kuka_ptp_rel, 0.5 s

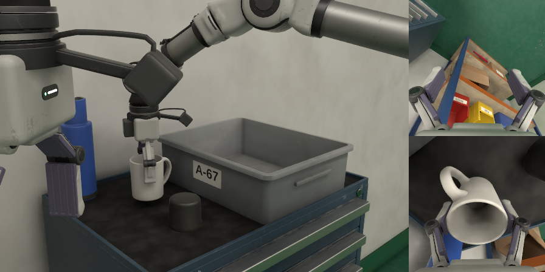R joints 111 17 54 -7 -57 -37, 692 -416 75, -1 0 -100, -43 90 1, 72. L joints 150 0 95 0 -55 0, 565 247 276, 0 0 -100, 0 100 0, 96. Torso joints 792. Camera 402 492 435, 16 -95 -28, -99 -17 0

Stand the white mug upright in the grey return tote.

R: PTP_REL {A1 14.82, A2 1.37, A3 10.83, A4 -4.80, A5 -3.56, A6 4.04}
R: GRIP(64.0)
L: PTP_REL {A1 -0.04, A2 -0.05, A3 -0.08, A4 0.03, A5 -0.05, A6 0.01}
